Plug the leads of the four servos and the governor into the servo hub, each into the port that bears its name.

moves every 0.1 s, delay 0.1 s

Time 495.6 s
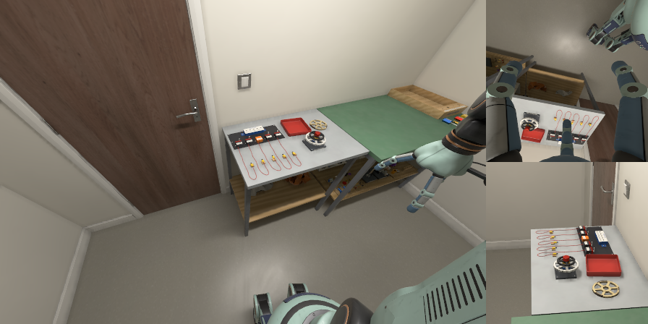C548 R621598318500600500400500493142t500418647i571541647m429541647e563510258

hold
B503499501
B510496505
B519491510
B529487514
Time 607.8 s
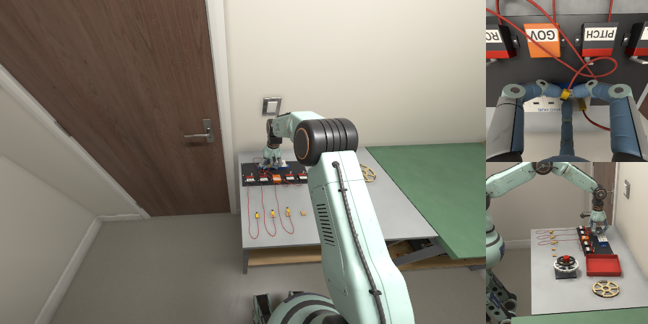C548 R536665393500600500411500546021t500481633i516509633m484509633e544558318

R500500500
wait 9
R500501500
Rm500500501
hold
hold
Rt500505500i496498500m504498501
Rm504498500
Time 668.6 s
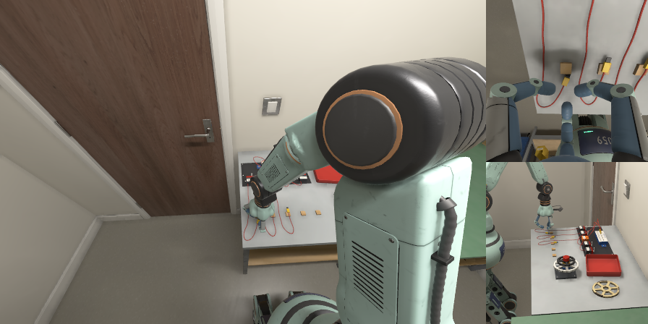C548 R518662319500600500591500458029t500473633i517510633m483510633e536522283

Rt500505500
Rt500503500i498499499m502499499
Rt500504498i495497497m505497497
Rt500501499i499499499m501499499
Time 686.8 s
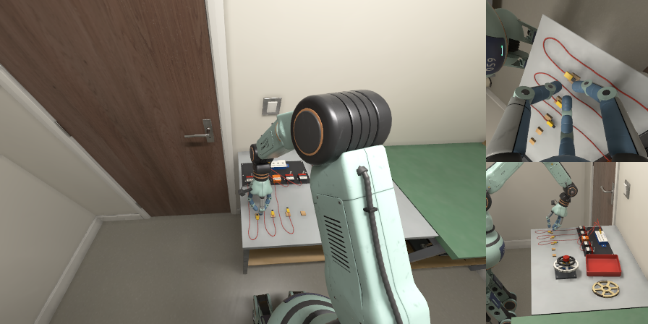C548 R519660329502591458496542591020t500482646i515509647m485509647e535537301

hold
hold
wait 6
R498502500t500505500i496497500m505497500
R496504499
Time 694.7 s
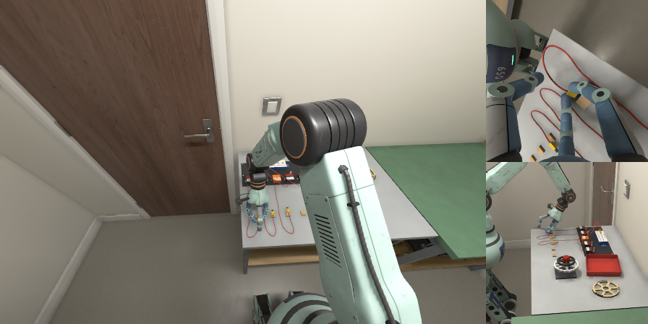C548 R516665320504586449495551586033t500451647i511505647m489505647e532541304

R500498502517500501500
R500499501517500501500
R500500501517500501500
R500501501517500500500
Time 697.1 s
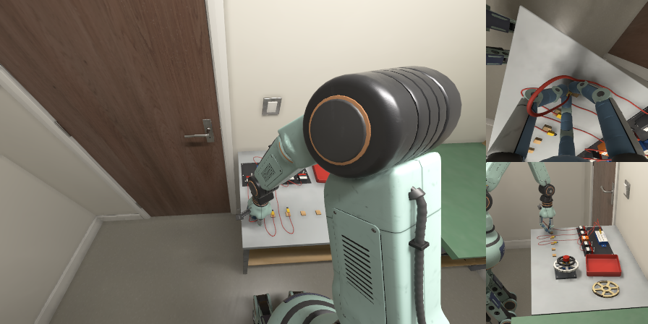C548 R516666322500600500494500600005t500493646i511505647m489506648e534525287

R499500506t500492501i503503499
hold
hold
Ri499500500m500500501
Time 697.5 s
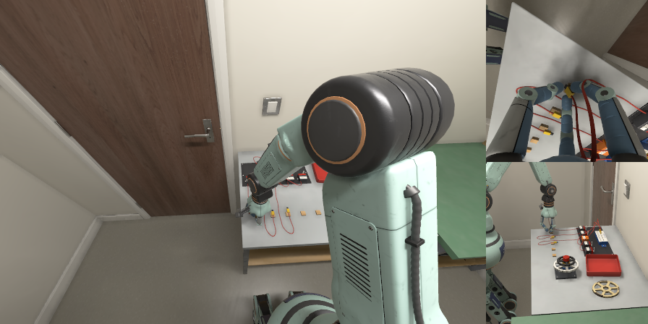C548 R516665324500600500494500600015t500485647i514508646m486508646e534525288

Ri499500500
hold
Rt500502500i499499500m501499500
Rt500505500i496497500m505497500
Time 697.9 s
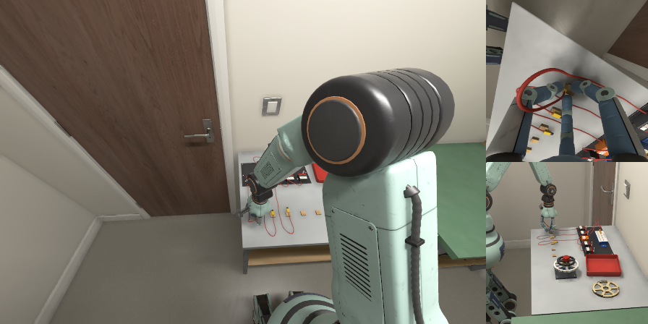C548 R516665324500600500494500600016t500484647i513508646m486508647e534525288

Rt500505500
Rt500505500i496498500m505497500
Rt500501500
Rt500507496i492495495m509495494
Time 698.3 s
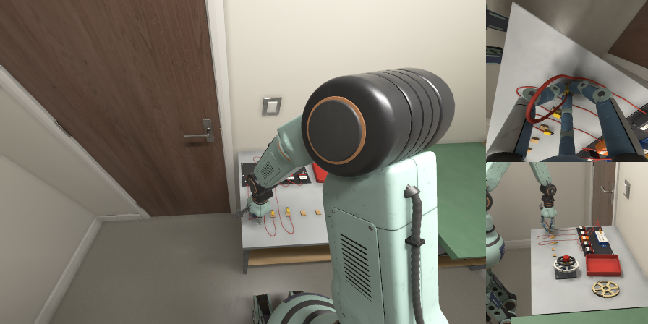C548 R516665324500600500494500600008t500489647i511506647m490506647e534525288

Rt500513492i484491489m517490488
Rt500518489i479488485m521487484
Rt500517490i482489487m518488487
Rt500511494i489492493m511491493
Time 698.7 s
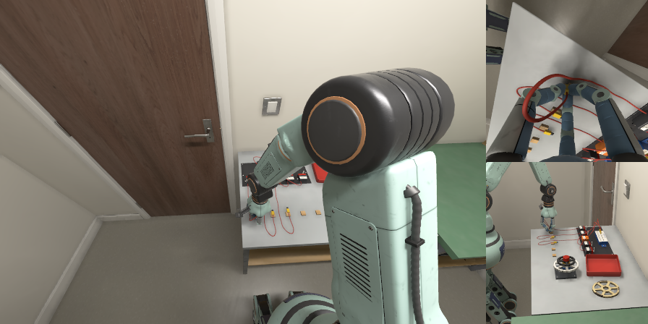C548 R516666324500600500494500600002t500490646i507505645m493505645e534525288

hold
R500498500
R500495500i489491493
R500490501
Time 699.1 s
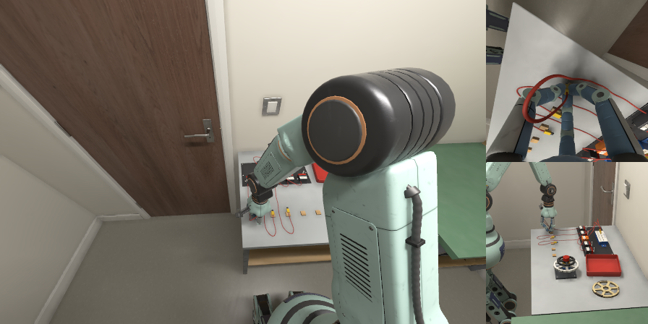C548 R516665324500600500494500600003t500490646i508505645m493505646e534525287

R500484503
R500479505
R499478508
R499484507
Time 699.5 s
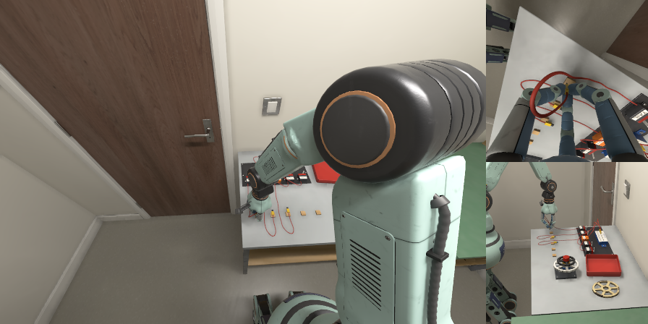C548 R516659325500600500494500600002t500490646i508505645m493505646e536522283

R500493503t500512494m510491493
hold
R500500500
hold
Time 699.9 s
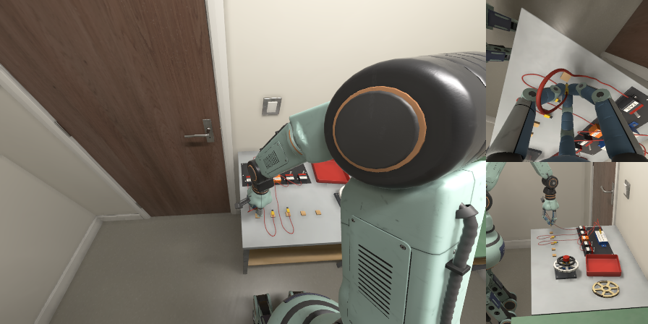C548 R516654327500600500494500600003t500490646i508505645m493505646e537520281

Ri490491492m509490492
hold
hold
hold
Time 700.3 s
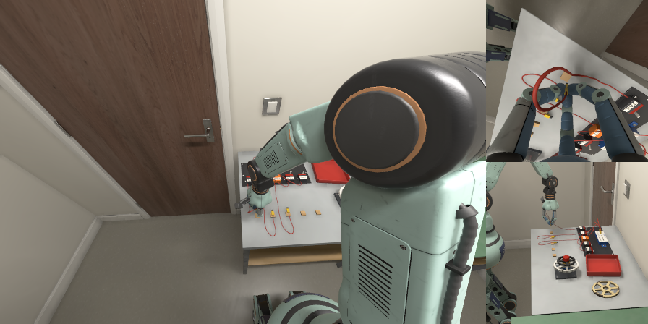C548 R516654327500600500494500600002t500490646i508504645m493504645e537520281

Rt500513493i490491493m508491494
R501496504500501500500t500511494i492492495m506492496
R505487513500503501500t500510495i494493496m504493497
R509477522499505501500t500509495i495494496m504494497
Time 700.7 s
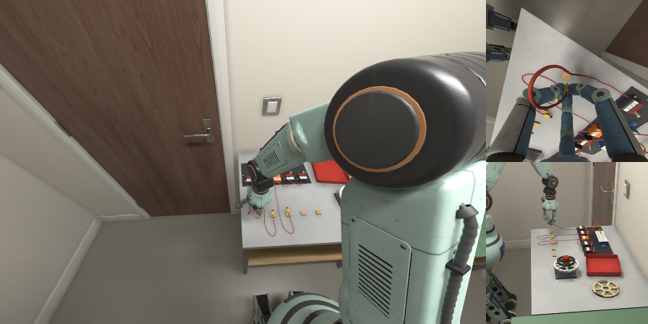C548 R516654328500600500495500600003t500490646i508504645m493504645e538520281

R511469530499507501500i495494496m503494497
R513467535500507500500t500508496i496494497m503495498
R514469538500508500500
R516473542500508501500t500510495i495493496m504495497
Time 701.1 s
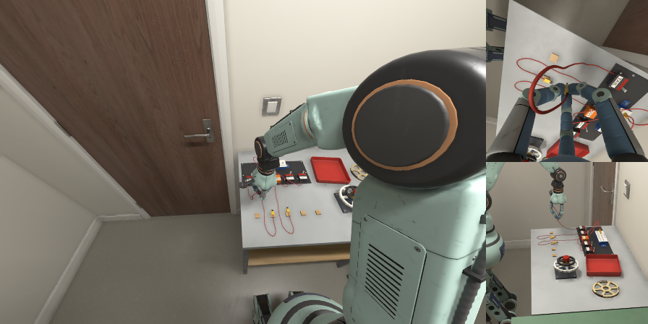C548 R520641340499600499504501600003t500489646i509504645m492503646e542519280

R517481545500508501500t500511494i494492495m505494496
R517489546500508500500i493492495
R518495548500507500500t500510495
R519499549501507500500i494492496m505495497
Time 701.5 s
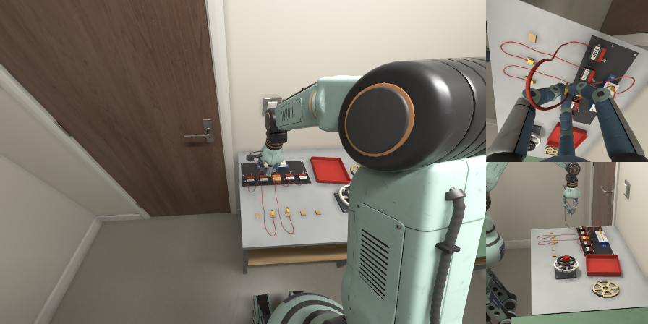C548 R528632359498600499516502599003t500490646i509504645m492503646e544523288

R519500549501507501500
R518501549500507501500
R518503550500507500500
R517509546501506500500
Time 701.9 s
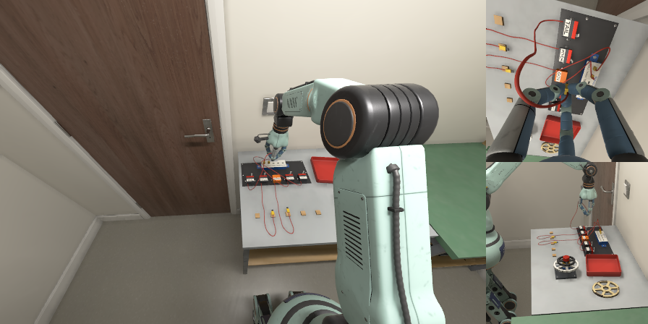C548 R536632381496600498527503596003t500489646i509504646m492503646e546535302

R514522539501505500500t500509495i490495494m510496494
R511533528501504500500
R505535515501503500500
R501529505
